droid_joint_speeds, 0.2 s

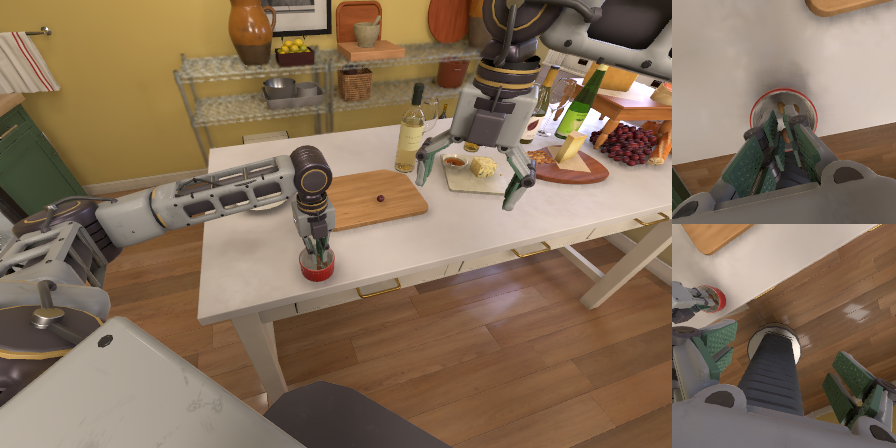R joints 113 17 -90 89 -68 97 -107, 506 44 1234, 0 0 -100, 0 -100 0, 112. L joints 43 65 -48 118 73 -96 94, 484 310 968, 1 -1 -100, 76 -65 1, 11. Torso joints 400. Camera 99 42 1491, 64 36 -68, 48 -88 0

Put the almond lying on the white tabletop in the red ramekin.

[0.00, 0.00, 0.00, 0.00, 0.00, 0.00, 0.00, 0.00, -0.10, -0.01, -0.06, -0.04, -0.10, 0.13, -0.03, 0.92, 0.000]
